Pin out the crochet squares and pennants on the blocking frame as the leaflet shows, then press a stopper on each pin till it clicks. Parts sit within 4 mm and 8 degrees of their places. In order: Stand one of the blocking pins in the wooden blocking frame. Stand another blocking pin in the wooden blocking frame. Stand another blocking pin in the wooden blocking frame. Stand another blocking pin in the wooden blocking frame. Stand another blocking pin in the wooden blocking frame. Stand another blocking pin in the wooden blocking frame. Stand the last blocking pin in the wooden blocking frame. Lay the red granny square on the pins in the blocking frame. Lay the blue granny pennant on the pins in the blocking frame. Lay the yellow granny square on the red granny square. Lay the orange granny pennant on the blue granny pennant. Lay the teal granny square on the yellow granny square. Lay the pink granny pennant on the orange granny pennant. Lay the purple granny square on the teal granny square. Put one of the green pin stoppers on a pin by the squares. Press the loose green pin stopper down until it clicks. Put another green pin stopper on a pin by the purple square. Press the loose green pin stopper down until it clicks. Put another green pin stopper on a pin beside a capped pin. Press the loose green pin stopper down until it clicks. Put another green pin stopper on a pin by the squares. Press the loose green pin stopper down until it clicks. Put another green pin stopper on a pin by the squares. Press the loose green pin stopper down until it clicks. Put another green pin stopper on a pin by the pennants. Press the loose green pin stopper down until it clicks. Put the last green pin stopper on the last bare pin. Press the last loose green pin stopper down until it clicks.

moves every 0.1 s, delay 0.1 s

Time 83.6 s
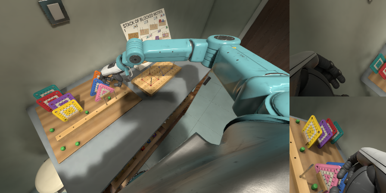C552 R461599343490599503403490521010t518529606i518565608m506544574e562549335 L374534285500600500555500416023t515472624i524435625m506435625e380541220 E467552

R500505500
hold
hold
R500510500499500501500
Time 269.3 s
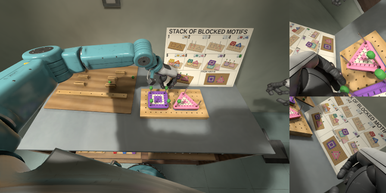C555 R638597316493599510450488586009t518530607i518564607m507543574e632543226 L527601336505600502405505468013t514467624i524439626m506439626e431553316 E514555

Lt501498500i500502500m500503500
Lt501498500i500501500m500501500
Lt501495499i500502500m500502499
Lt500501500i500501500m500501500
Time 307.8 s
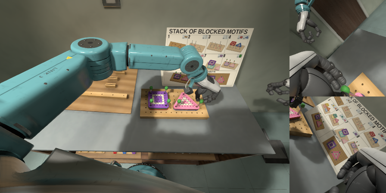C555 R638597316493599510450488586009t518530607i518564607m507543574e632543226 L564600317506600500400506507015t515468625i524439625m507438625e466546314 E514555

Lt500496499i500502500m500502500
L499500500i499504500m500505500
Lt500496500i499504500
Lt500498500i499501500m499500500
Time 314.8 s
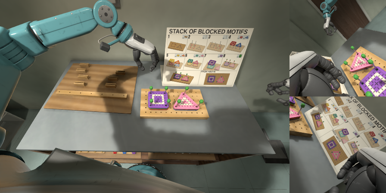C555 R638597316493599510450488586009t518530607i518564607m507543574e632543226 L503577341513599499401513507020t515471624i524436625m506435626e411540312 E514555

hold
hold
hold
hold
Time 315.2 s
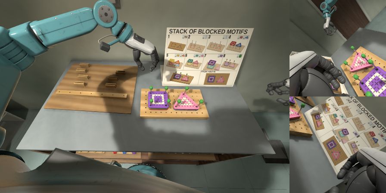C555 R638597316493599510450488586009t518530607i518564607m507543574e632543226 L503577341513599499401513507020t515471624i524436625m506435626e411540312 E514555

done
